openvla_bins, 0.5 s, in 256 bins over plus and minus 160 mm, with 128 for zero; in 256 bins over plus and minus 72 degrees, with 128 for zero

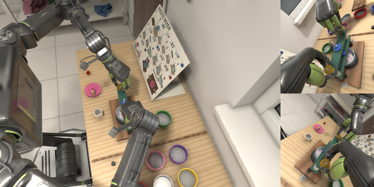R -47 107 822, -4 50 86, -42 -79 44, 22, tips 14 29 124, 24 65 125, 7 66 124, -9 40 61, -20 40 55. L -91 -34 909, 1 54 84, -84 -46 30, 21, tips 16 -29 124, 24 -65 125, 6 -65 125, -9 -40 62, -21 -39 56. Base. Camera 916, 2 -53 -85

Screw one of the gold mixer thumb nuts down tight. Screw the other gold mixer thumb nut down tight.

127 128 128 126 168 193 18 128 128 128 128 128 128 128 128 128 128 129 125 127 129 125 130 128 128 126 169 194 17 128 128 128 128 128 128 128 128 128 128 127 125 127 127 125 128 128 128
